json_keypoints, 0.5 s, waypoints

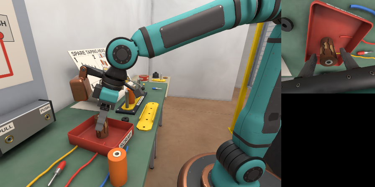R 587 187 62, 33 12 -94, -34 94 0, 62. Camera 377 552 303, 19 -92 -35, -98 -21 0
{"arm": {"points": [547.4, 172.7, 174.2, 600.4, 148.6, 61.5, 572.7, 225.8, 61.8]}}

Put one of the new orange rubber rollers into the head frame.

{"arm": {"points": [546.1, 174.3, 202.8, 599.9, 149.4, 90.3, 571.1, 228.6, 90.6]}}
